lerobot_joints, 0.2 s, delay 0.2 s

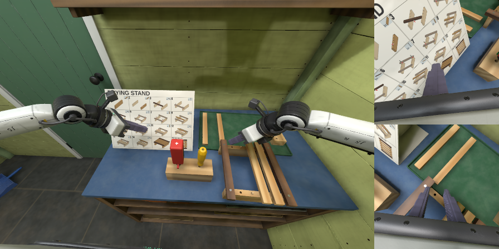R joints 81 55 -91 112 -111 60 29, 515 -178 915, 38 25 -89, 54 -84 0, 37. L joints 83 73 -94 117 -100 43 5, 510 232 952, 48 -41 -77, -65 -76 0, 0. Torso joints 386. Base. Head 5 45. Camera 151 7 1358, 71 6 -71, 9 -100 0
{"right_j1.pos": 81.0, "right_j2.pos": 54.9, "right_j3.pos": -91.2, "right_j4.pos": 112.2, "right_j5.pos": -110.7, "right_j6.pos": 60.0, "right_j7.pos": 28.9, "right_grip.pos": 29, "left_j1.pos": 83.2, "left_j2.pos": 73.0, "left_j3.pos": -93.5, "left_j4.pos": 116.7, "left_j5.pos": -99.8, "left_j6.pos": 42.7, "left_j7.pos": 5.1, "left_grip.pos": 0, "t1.pos": 386.4, "forward.pos": 0.0, "left.pos": 0.0, "turn_left.pos": 0.0, "pan.pos": 5.1, "tilt.pos": 44.9}

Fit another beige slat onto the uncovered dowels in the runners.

{"right_j1.pos": 81.4, "right_j2.pos": 38.4, "right_j3.pos": -90.1, "right_j4.pos": 89.9, "right_j5.pos": -112.9, "right_j6.pos": 62.7, "right_j7.pos": 38.0, "right_grip.pos": 29, "left_j1.pos": 82.9, "left_j2.pos": 72.9, "left_j3.pos": -93.6, "left_j4.pos": 116.6, "left_j5.pos": -99.9, "left_j6.pos": 42.4, "left_j7.pos": 5.0, "left_grip.pos": 0, "t1.pos": 387.9, "forward.pos": 0.0, "left.pos": 0.0, "turn_left.pos": 0.0, "pan.pos": 5.1, "tilt.pos": 44.9}
